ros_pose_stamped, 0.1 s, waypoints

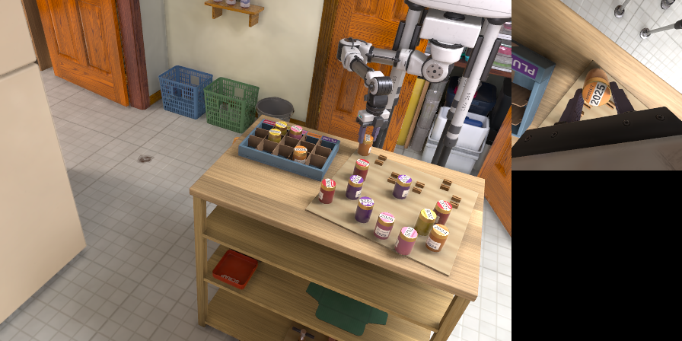R 537 -166 919, 0 0 -100, -71 71 0, 48. Base. Camera 1989 -33 1783, -74 -30 -60, -42 91 6
pose: {position: {x: 0.5375, y: -0.1665, z: 0.9192}, orientation: {x: 0.383, y: -0.924, z: -0.001, w: 0.002}}
gripper: {position: 0.0480}
base: {forward: 0.0000, left: 0.0000, turn_left: 0.000}

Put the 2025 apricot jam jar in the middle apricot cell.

pose: {position: {x: 0.5382, y: -0.1666, z: 0.9200}, orientation: {x: 0.382, y: -0.924, z: 0.001, w: 0.002}}
gripper: {position: 0.0375}
base: {forward: 0.0000, left: 0.0005, turn_left: 0.000}
